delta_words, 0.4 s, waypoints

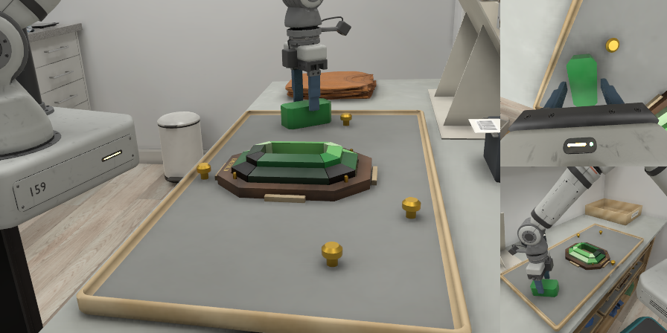R 100 276 1099, 0 100 0, 35 0 -94, 65. Camera 340, -2 35 93, 100 7 0

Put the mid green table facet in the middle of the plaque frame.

R down 1 tipaway 0 close 53
